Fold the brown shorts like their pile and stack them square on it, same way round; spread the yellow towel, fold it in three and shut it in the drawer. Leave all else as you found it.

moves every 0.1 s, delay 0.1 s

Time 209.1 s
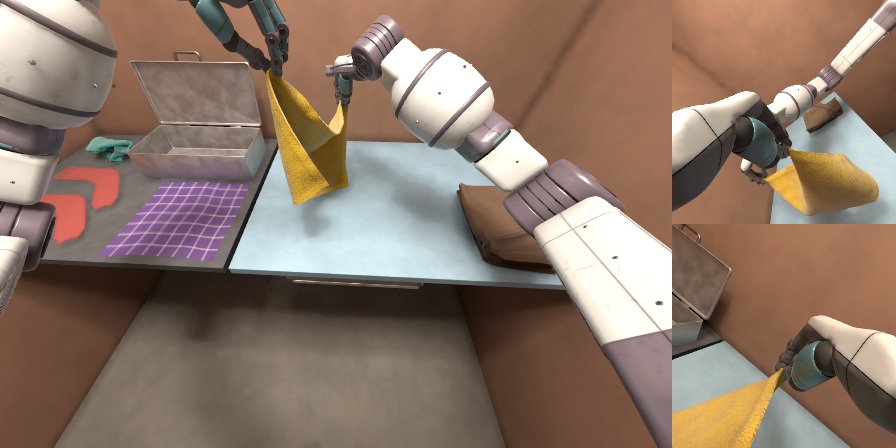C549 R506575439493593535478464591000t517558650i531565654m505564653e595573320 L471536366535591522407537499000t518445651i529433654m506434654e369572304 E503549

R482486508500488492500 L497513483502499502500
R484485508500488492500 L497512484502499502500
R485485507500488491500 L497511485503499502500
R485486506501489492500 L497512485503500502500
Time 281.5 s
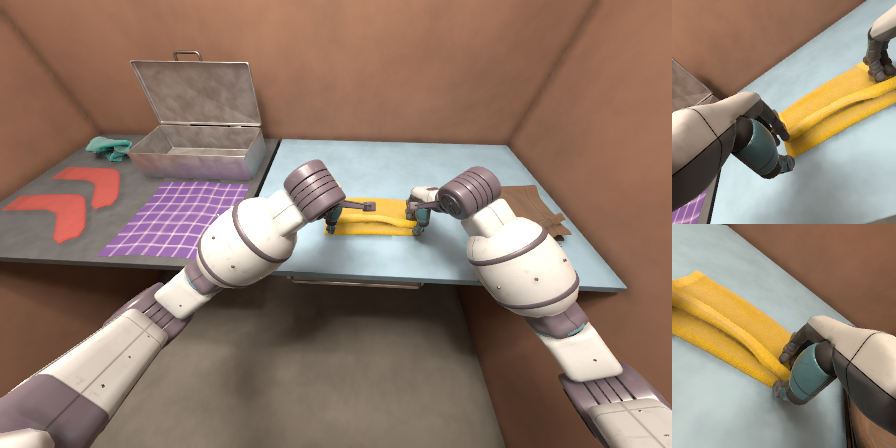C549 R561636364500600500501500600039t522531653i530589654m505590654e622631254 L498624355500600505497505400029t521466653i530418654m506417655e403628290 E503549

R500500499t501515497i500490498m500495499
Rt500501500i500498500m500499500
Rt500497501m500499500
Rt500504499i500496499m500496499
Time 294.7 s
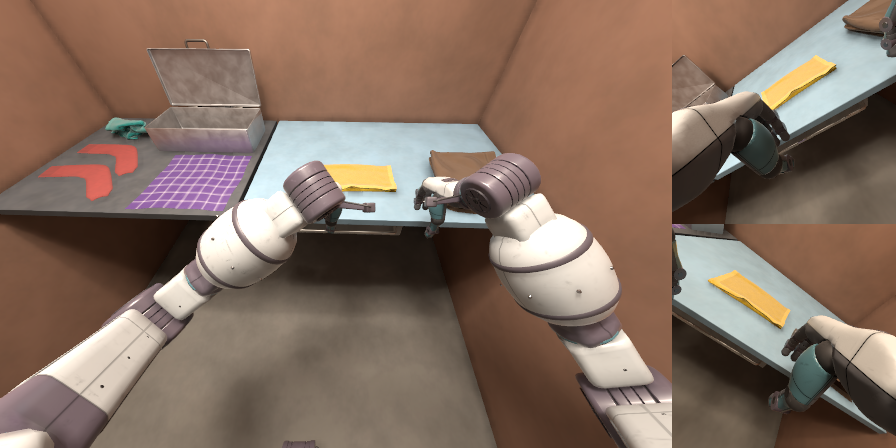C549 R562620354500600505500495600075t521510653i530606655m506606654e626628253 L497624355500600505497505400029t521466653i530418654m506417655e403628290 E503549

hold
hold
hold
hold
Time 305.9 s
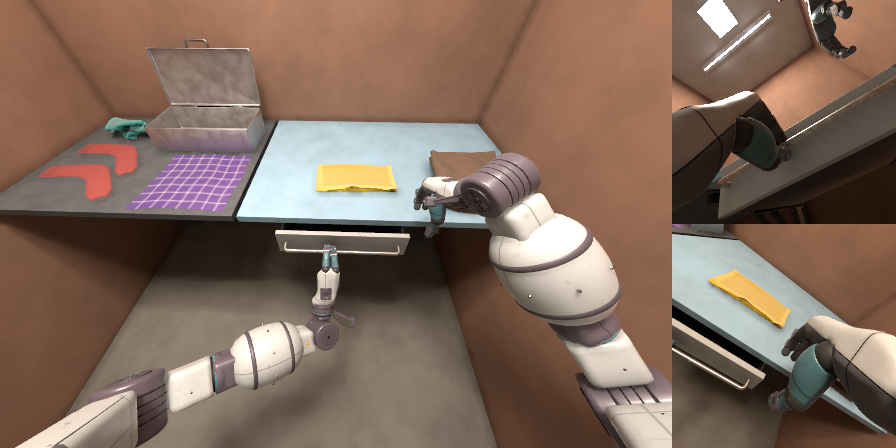C549 R562620354500600505500495600075t521510653i530606655m506606654e626628253 L497666356504504600499600496002t520451652i525429653m506428654e400648254 E503549

L497500465
L498500465
L498500466
L497500466
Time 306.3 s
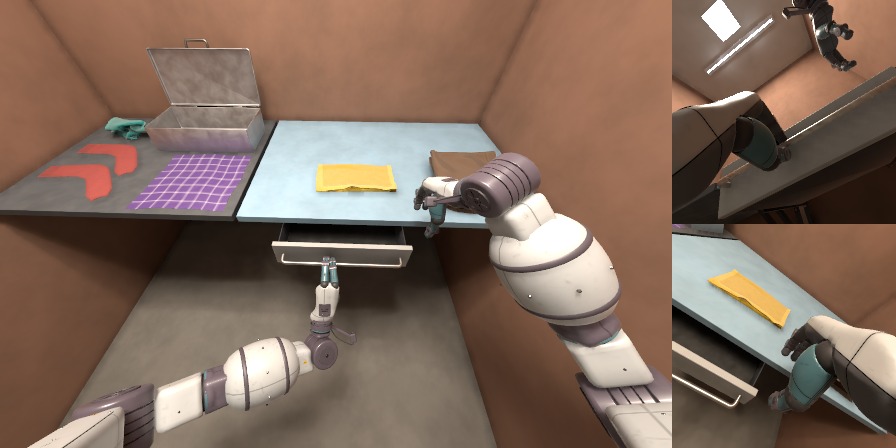C549 R562620354500600505500495600075t521510653i530606655m506606654e626628253 L497666344504504600499600496002t520451652i525428653m506428654e396648247 E503549

L497500466
L497500467
L498500470
L498500473
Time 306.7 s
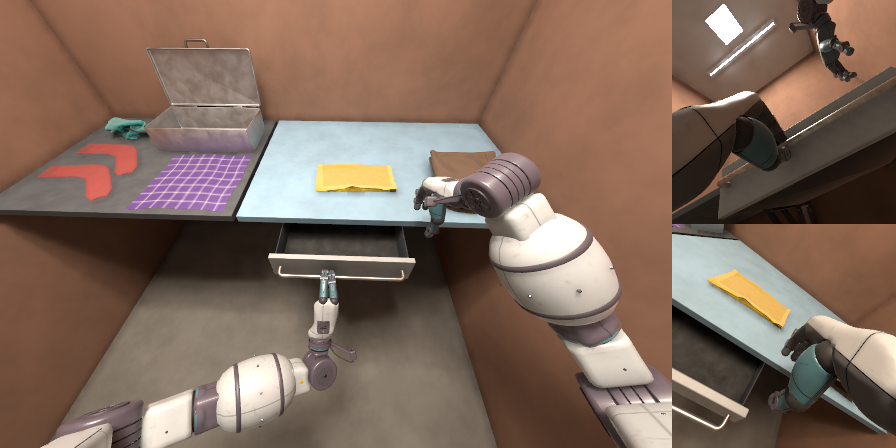C549 R562620354500600505500495600075t521510653i530606655m506606654e626628253 L496666331505504600499600496002t521451652i525429653m506428654e393649239 E503549

L498500477
L498500481
L498500485
L498500490
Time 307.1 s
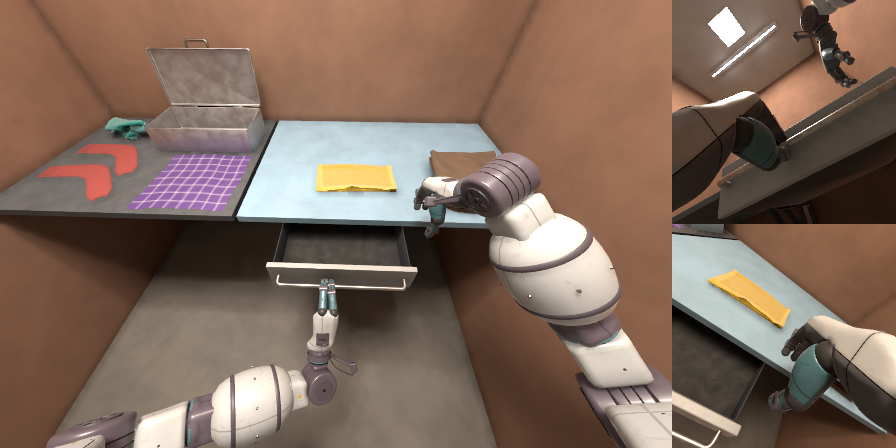C549 R562620354500600505500495600075t521510653i530606655m506606654e626628253 L496666325504504600499600496002t521451652i525429653m506428654e392649237 E503549

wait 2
L498500495
L498500492
L498500490
L498500489
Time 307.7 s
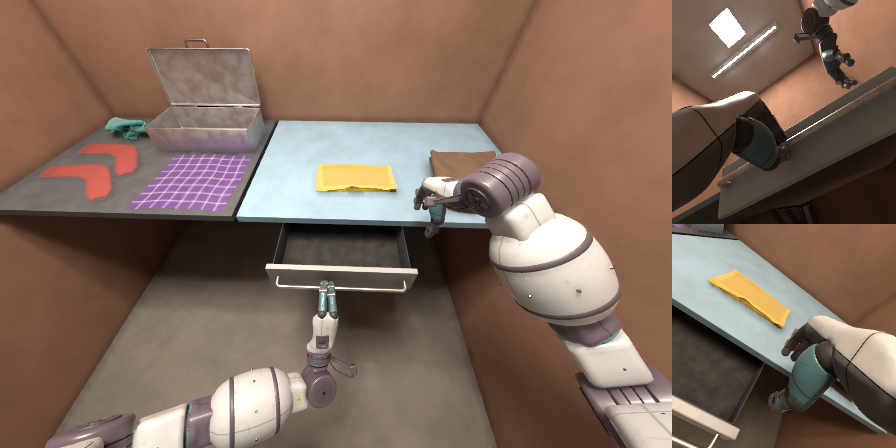C549 R562620354500600505500495600075t521510653i530606655m506606654e626628253 L496666324504504600499600496002t521451652i525429653m506428654e391649236 E503549

L498500489
L498500489
L498500488
L498500488
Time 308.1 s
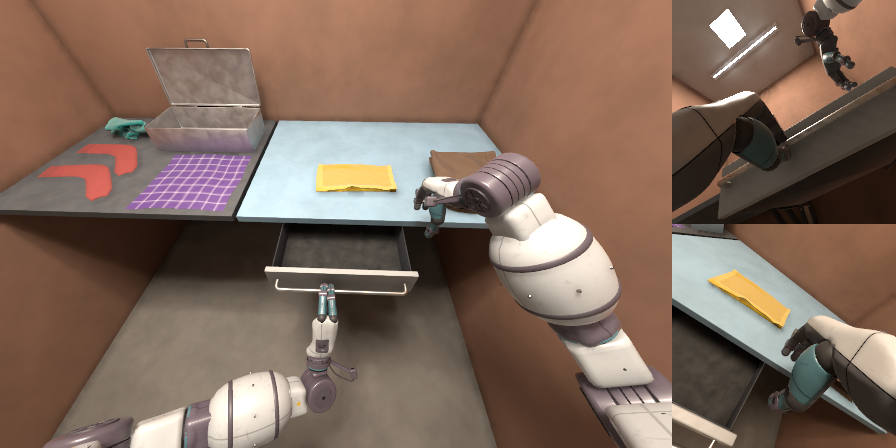C549 R562620354500600505500495600075t521510653i530606655m506606654e626628253 L496666322504504600499600496002t521451652i525429653m506428654e391649234 E503549

L498500489
L498500489
L498500489
L498500489
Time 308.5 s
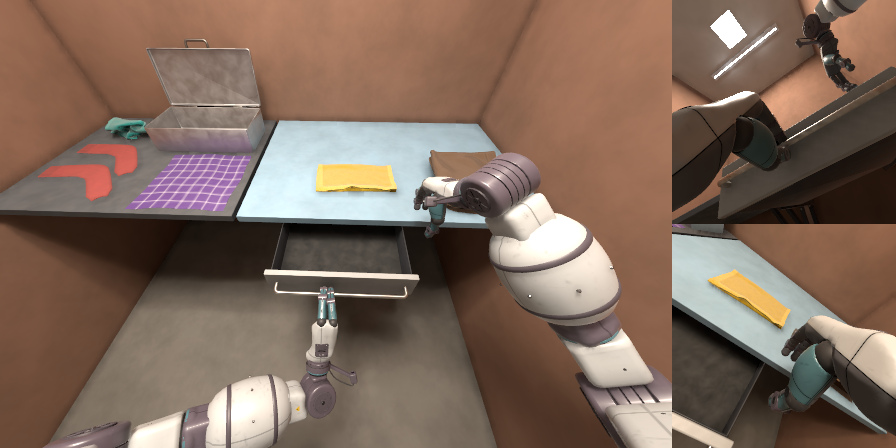C549 R562620354500600505500495600075t521510653i530606655m506606654e626628253 L496666319504504600499600496002t521451652i525429653m506428654e390649233 E503549

L498500489
L498500489
L498500488
L498500488
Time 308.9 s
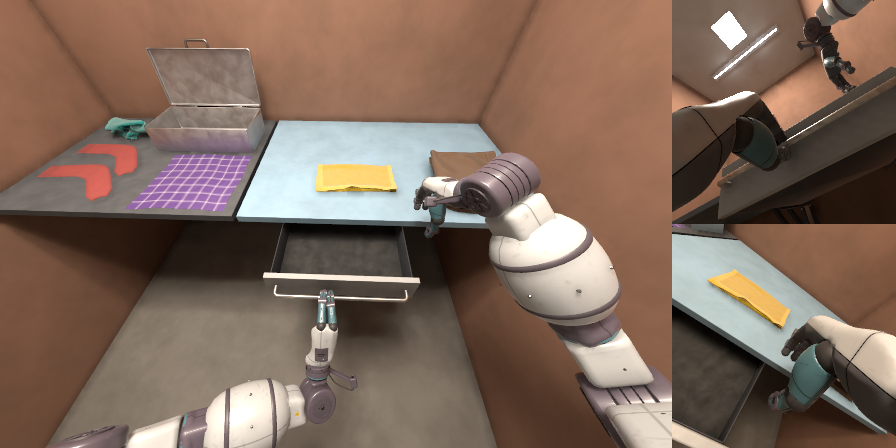C549 R562620354500600505500495600075t521510653i530606655m506606654e626628253 L496666317504504600499600496002t521451652i525429653m506428654e390649232 E503549

L498500489
L498500489
L498500489
L498500489
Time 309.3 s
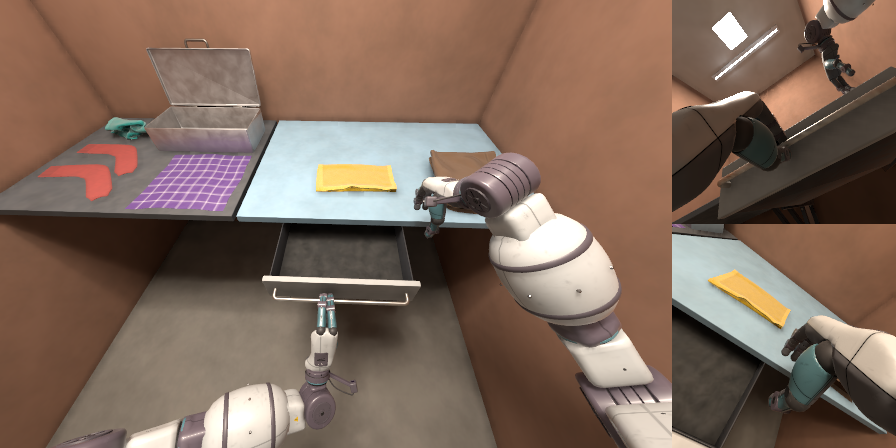C549 R562620354500600505500495600075t521510653i530606655m506606654e626628253 L495666314504504600499600496002t521451652i525428653m506428654e390649230 E503549

L498500489
L498500489
L498500489
L498500489
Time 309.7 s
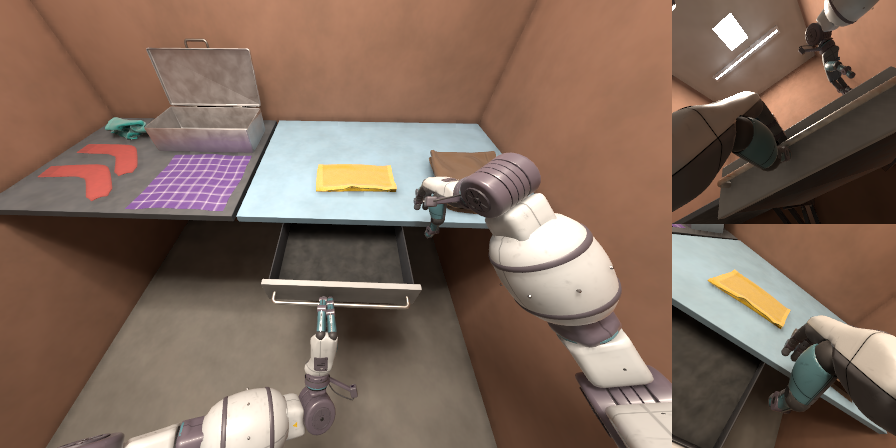C549 R562620354500600505500495600075t521510653i530606655m506606654e626628253 L495666312504504600499600496002t521451652i525428653m506428654e389648229 E503549

L498500489
L498500489
L498500489
L498500488
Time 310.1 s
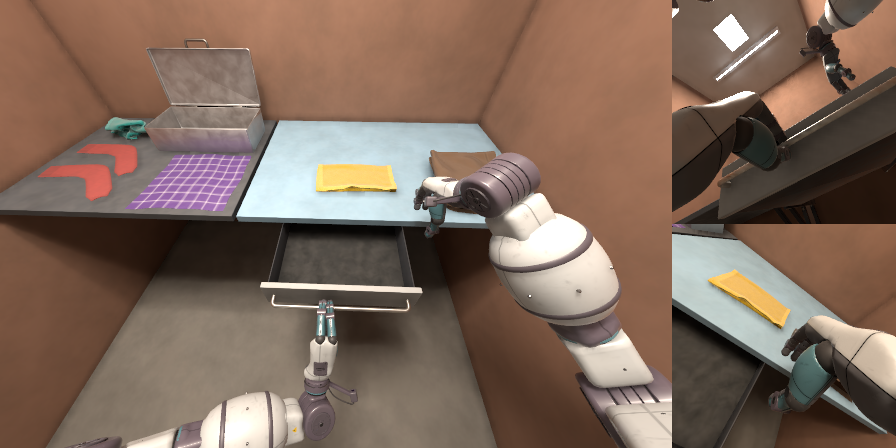C549 R562620354500600505500495600075t521510653i530606655m506606654e626628253 L495666309504504600499600496002t521451652i525429653m506428654e389648227 E503549

L498501488
L498501489
L498500489
L498500489
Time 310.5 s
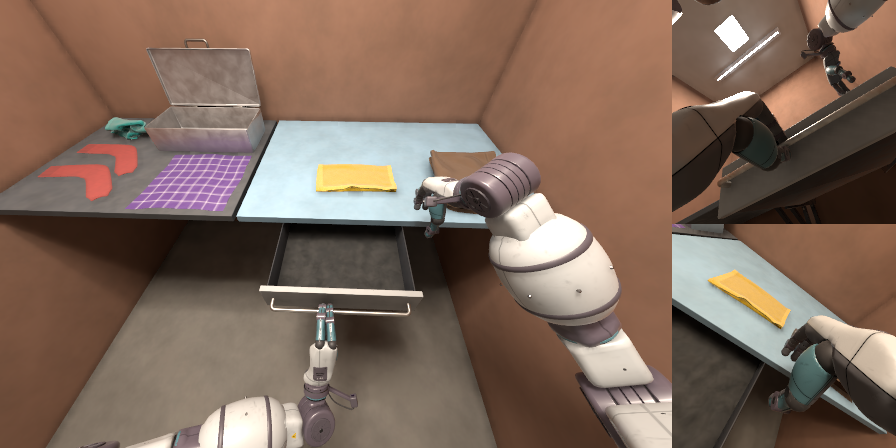C549 R562620354500600505500495600075t521510653i530606655m506606654e626628253 L495666307504504600499600496002t521451652i525428653m506428654e388648226 E503549

L498501489
L498501489
L498500488
L498500488
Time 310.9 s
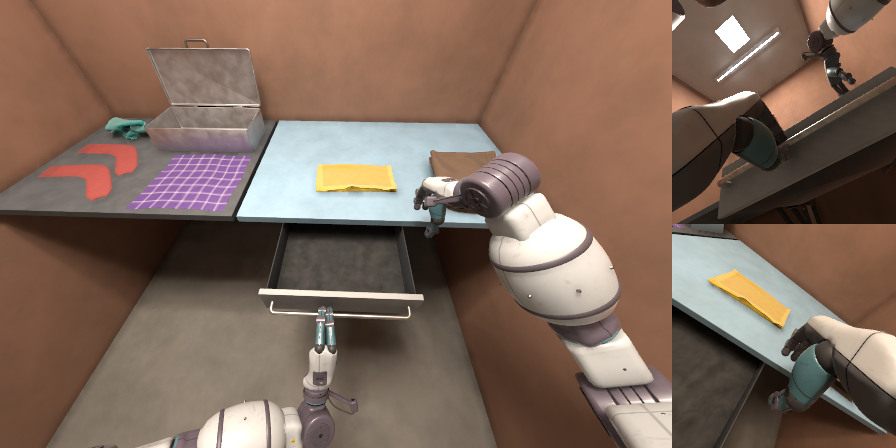C549 R562620354500600505500495600075t521510653i530606655m506606654e626628253 L495666304504504600499600496002t521451652i525428653m506428654e388648225 E503549

L498501489
L498501489
L498501489
hold
